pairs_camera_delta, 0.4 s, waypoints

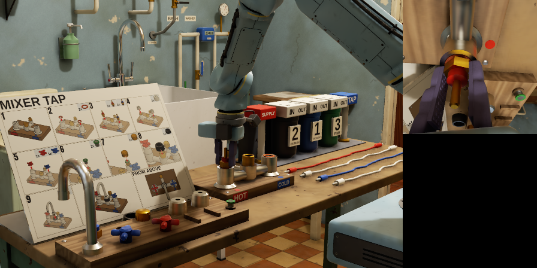R 67 63 1329, 0 98 21, 87 11 -49, 23. Base. Camera 399, 0 -98 -20

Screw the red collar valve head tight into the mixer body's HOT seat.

position x=-7 y=+1 z=-4 rotation rx=-0.1 ry=+37.4 rz=+7.7 grip=-9 | base forward=+0 left=+0 turn_left=+0.0
